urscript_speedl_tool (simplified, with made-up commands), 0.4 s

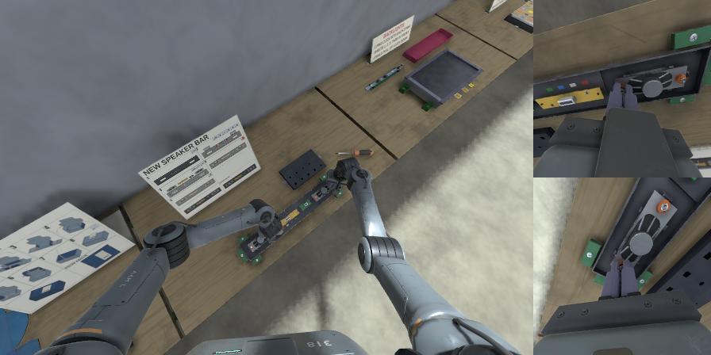R 327 907 330, 0 100 0, -98 0 20, 7. L 14 908 94, 0 100 0, -97 0 -24, 8. Base. Head -4 68. Camera 945, 0 93 38, 100 0 0

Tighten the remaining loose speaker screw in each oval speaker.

right: speedl(in_tool([0.001, 0.001, 0.003, 0.01, 0.00, 1.46]), a=5)
right: rq_move(254)
left: speedl(in_tool([0.000, -0.001, 0.000, -0.01, 0.00, 1.86]), a=5)
left: rq_move(255)
set_base([0.000, 0.000, 0.000])
set_head([0.00, 0.00])
